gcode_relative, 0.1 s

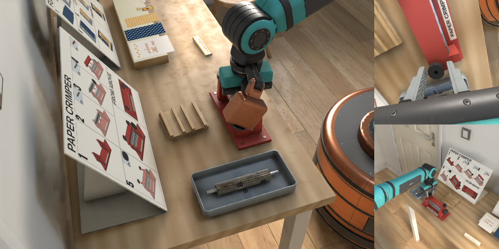R 704 -5 103, 1 -1 -100, -96 29 -1, 37. Camera 1067 576 765, -24 -65 -72, -91 42 -7

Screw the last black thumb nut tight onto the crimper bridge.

G91 G1 X0.0 Y0.0 Z0.0 A0.2 B0.1 C11.4 S37.1
